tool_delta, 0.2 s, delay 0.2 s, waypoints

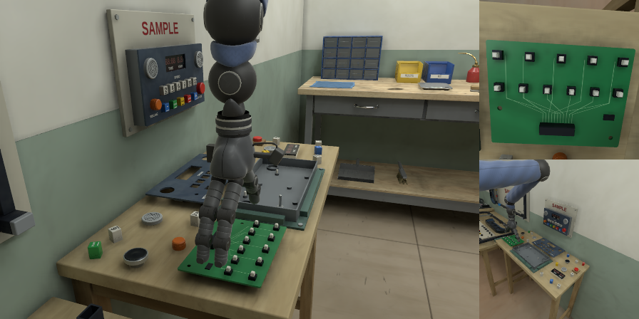R -12 341 581, 0 100 -2, -33 -2 -94, 152, tips 0 -113 162, 15 111 164, -15 111 164. Base. Camera 404, -1 34 94, 100 2 0

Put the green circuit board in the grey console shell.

R499500543500500500500t500500500i500500500m500500500 B500500500
